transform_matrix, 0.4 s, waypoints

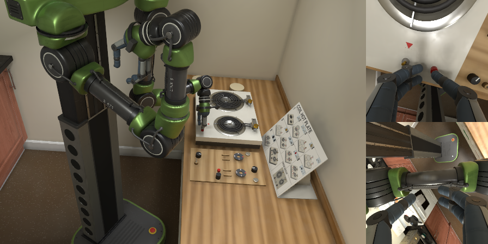R 302 -217 1597, -47 -1 -88, 88 0 -47, 40, tips 0 -29 145, 12 28 146, -12 28 146. L 258 435 960, -1 3 -100, 65 -76 -4, 15, tips 0 16 147, 12 -16 147, -12 -15 147. Base. Camera 830 -825 2049, -38 69 -62, 85 52 6
right matrix: -0.003 0.884 -0.468 0.302 1.000 -0.001 -0.009 -0.217 -0.008 -0.468 -0.884 1.597; gripper: 0.040; thumb: 0.000 -0.029 0.145; index: 0.012 0.028 0.146; middle: -0.012 0.028 0.146
left matrix: 0.757 0.653 -0.015 0.258 0.653 -0.756 0.035 0.435 0.012 -0.036 -0.999 0.960; gripper: 0.015; thumb: 0.000 0.016 0.147; index: 0.012 -0.016 0.147; middle: -0.012 -0.015 0.147
base: 0.000 0.000 0.000

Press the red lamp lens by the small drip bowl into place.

right matrix: -0.003 0.883 -0.469 0.303 1.000 -0.002 -0.010 -0.213 -0.010 -0.469 -0.883 1.597
left matrix: 0.763 0.646 -0.032 0.289 0.647 -0.761 0.045 0.410 0.005 -0.055 -0.998 0.970; gripper: 0.023; thumb: 0.000 0.024 0.148; index: 0.012 -0.015 0.146
